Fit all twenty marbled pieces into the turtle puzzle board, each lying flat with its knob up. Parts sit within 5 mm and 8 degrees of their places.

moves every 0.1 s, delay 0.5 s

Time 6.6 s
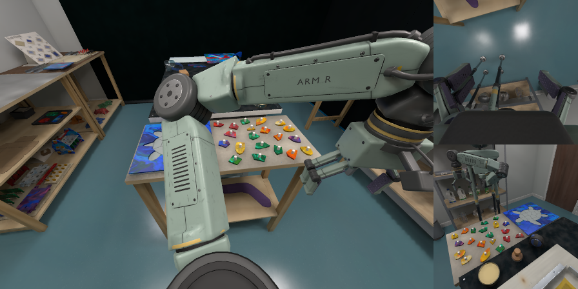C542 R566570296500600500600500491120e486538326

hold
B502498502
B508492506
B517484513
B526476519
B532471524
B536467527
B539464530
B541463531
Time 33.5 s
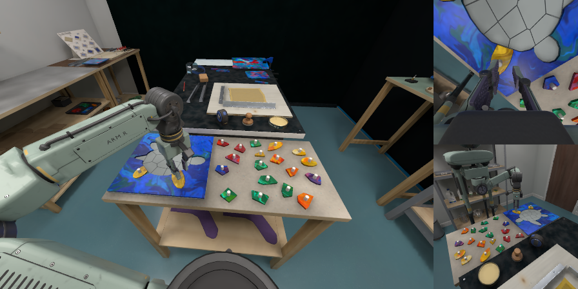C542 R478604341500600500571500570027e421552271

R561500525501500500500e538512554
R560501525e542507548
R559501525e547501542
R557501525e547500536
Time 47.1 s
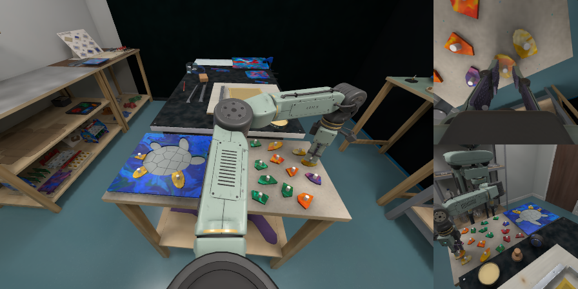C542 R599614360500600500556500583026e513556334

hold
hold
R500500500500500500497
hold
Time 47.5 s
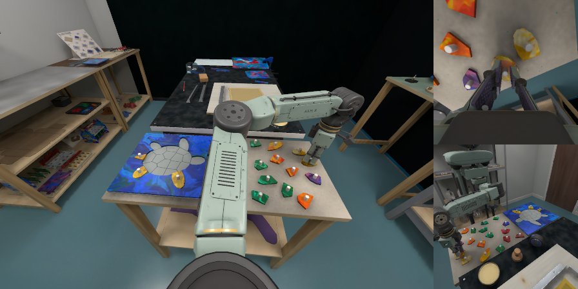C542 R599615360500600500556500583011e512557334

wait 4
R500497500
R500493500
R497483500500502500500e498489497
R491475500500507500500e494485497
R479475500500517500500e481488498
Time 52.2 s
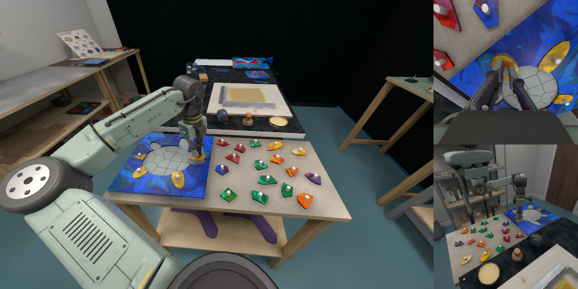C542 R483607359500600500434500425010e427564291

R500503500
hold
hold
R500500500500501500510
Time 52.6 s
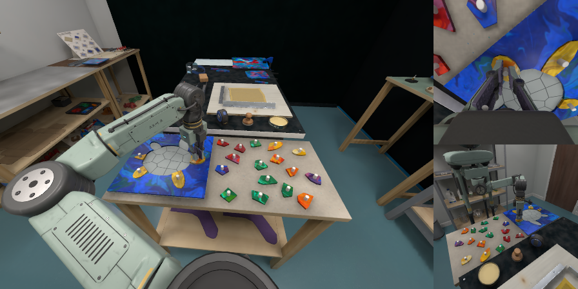C542 R483611359500600500434500425010e426566291

hold
R500500500500500500500
hold
hold
hold
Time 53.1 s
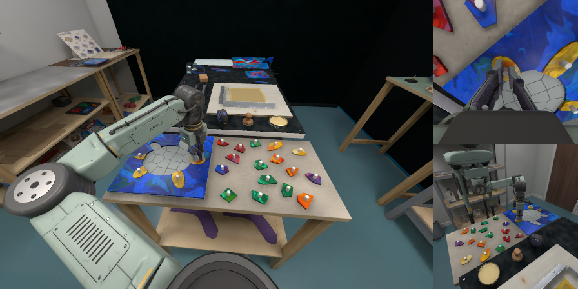C542 R483613359500600500433500425010e426567291

hold
hold
R500499500e500496499
R500497500
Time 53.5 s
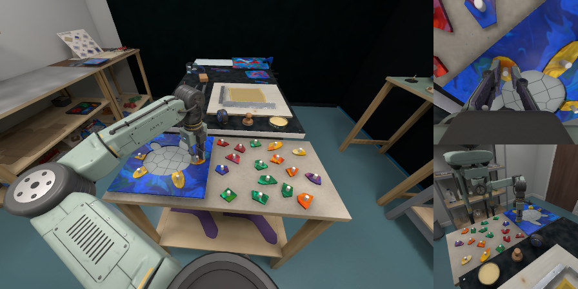C542 R483613359500600500433500425020e426567291

R500492500
R500487500
R502485500500499500507
R506487501500498500500
R517490503500493500500
R533493505500487500500e515487519
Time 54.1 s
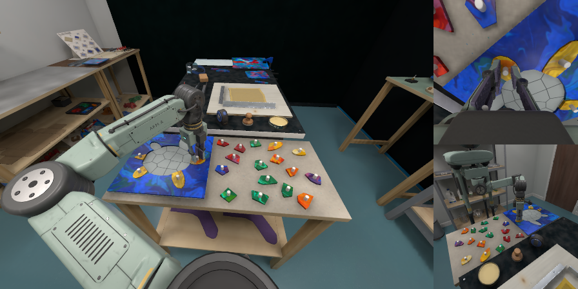C542 R483610359500600500433500425020e426565291

R547496506500481500500e522484527
R557497507500477500500e529484533
R561499508500476500500e534487536
R561500508500475500500e537489535
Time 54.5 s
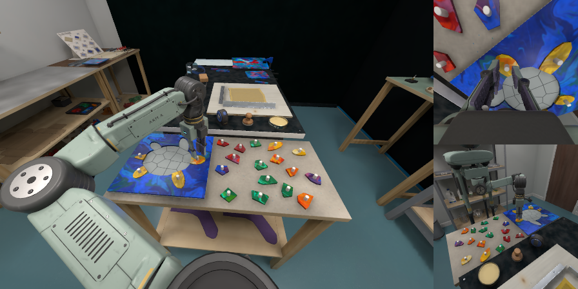C542 R487605360500600500437500422027e428562293

R562500508500474500500e541488534
R562500508500474499500e543489531
R562500508501475499500e545490528
R561500508501475500500e547491525
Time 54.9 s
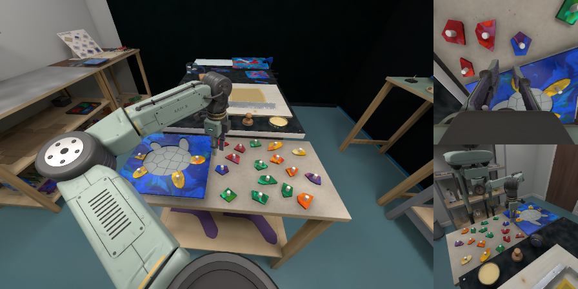C542 R509604363500600500464500407027e440556306

R561500508501475500500e550493523
R561500508500475499500e552495521
R562500509500474499500e555496518
R562500509501474499500e558498515
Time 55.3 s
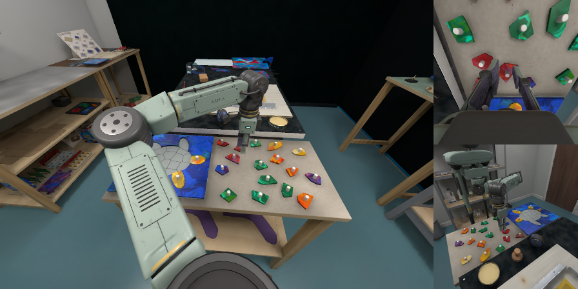C542 R536604366500600500501500400027e459551320

R562501508501475500500e559502511
R559502508501476500500e558503507
R551503507501479499500e551504504
R540504506501483499500e540504501
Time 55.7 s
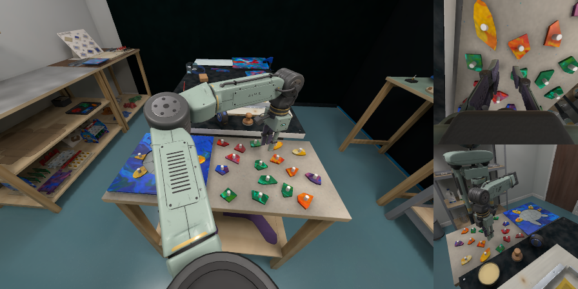C542 R566604370500600499542499409027e482548329

R526505505501489499500
R514504503501494499500
R505503502
R501501501500499500500
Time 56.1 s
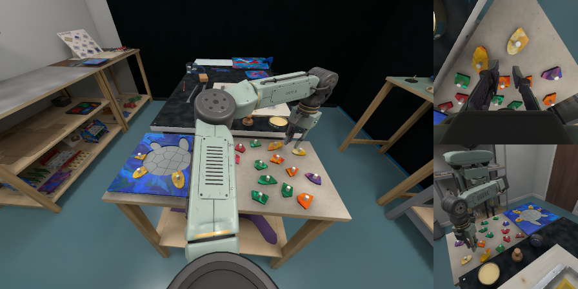C542 R587605373499600500567500426027e507549332

hold
hold
hold
hold
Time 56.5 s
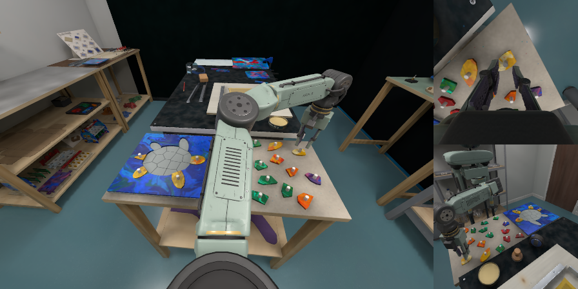C542 R595606374500600500575500434027e515551332

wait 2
R500504500
R500509500
R499515500
R499519500
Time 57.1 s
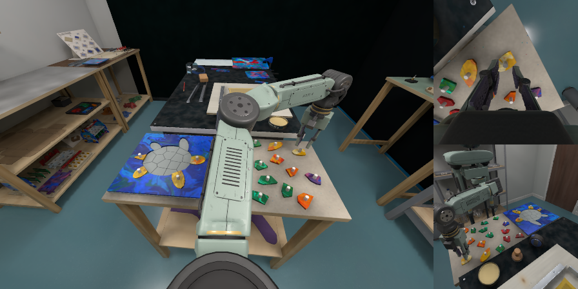C542 R595607374500600500575500434027e515551332

R500517500
R501512500500500500481
R500506500
hold
hold
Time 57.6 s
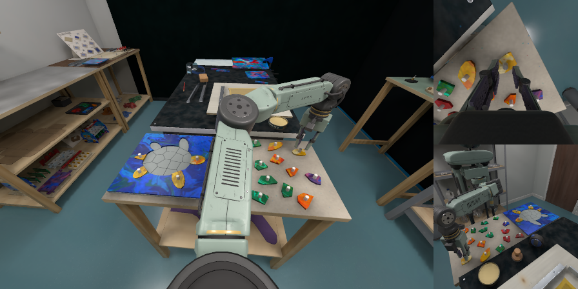C542 R595612374500600500575500434027e514554333

hold
hold
hold
R500500500500500500497
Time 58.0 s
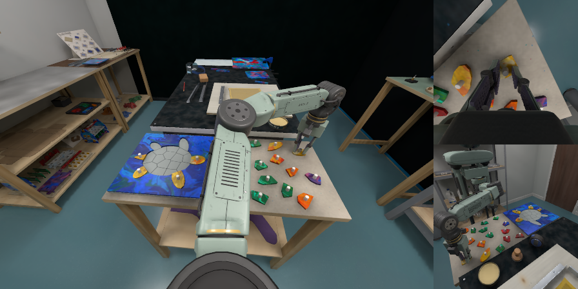C542 R595616374500600500575500434017e514556334

hold
hold
hold
R500497500
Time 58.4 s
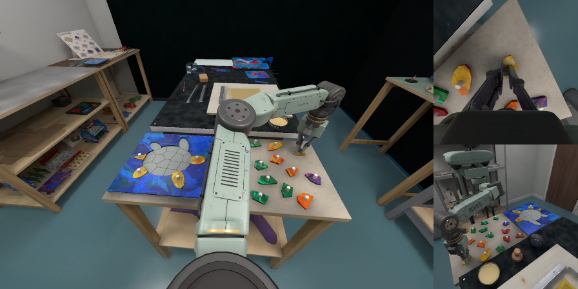C542 R595616374500600500575500434010e514556334

R499492500e500493498
R496483500500501500500e498489497
R490475500500502500500e491486496
R474476502500504500500e476486497
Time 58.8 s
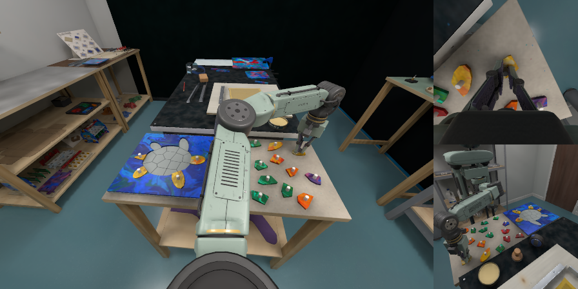C542 R595616374500600500575500434009e514556334

R457482503500506500500e460488497
R442490503500508500500e447492496
R437495503500509500500e443495493
R434499503499509500500e443497490
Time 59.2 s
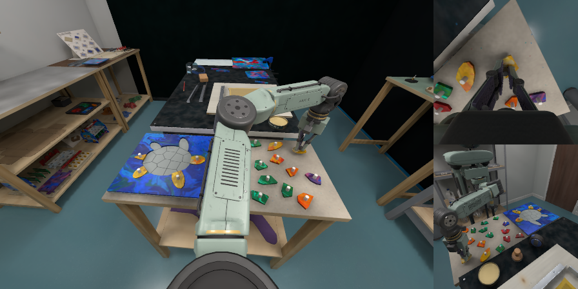C542 R593609374500600500574500433009e512552333

R433500504499510500500e445499487
R433500504499510500500e448501484
R435501503500509501500e452502481
R433501503500509501500e453502478
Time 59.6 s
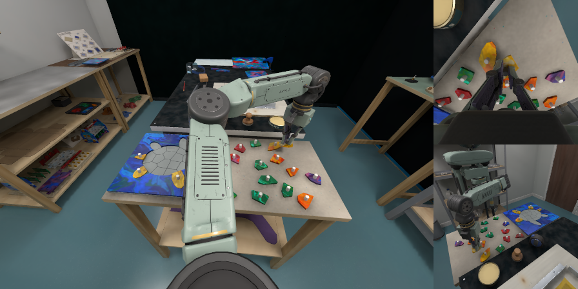C542 R571603375500600501567500425009e492547331

R433500504499510501500e456504477
R435500504499510500500e461505477
R433501504500510500500e462506475
R433500503500509501500e466507475
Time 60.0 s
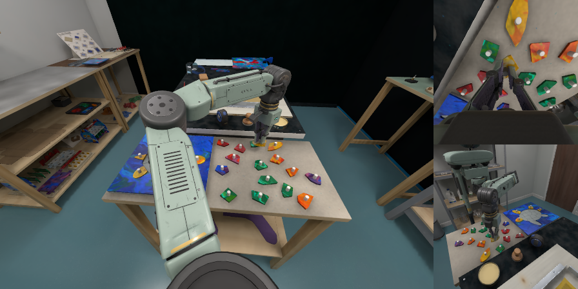C542 R543604377501600501556500417009e469547324

R434499503500509501500e470507476
R434500504500509501500e473507476
R435500504500509500500e477505477
R433500503499510500500e479506477
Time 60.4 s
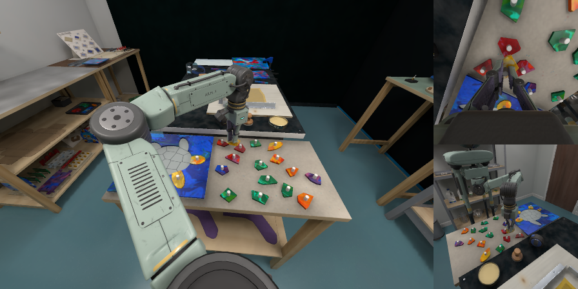C542 R510604379501600501541500409009e450550313

R433500503500510501500e482508481
R435500504500510501500e485507482
R434500504500509501500e489505487
R437501503500509501500e491505489
